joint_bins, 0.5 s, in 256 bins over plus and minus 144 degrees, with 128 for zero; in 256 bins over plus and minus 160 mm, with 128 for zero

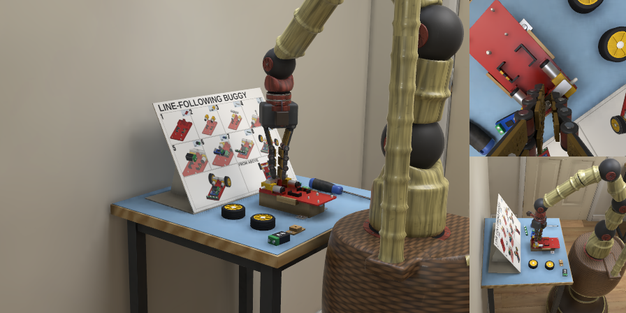R joints 10 -8 31 115 0 42 -149, 428 -70 93, -1 0 -100, 65 76 0, 8. Torso joints 130. Camera -536 1262 534, 62 -75 -24, -77 -64 1

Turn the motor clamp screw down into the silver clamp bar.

128 129 128 127 128 128 185 12 128
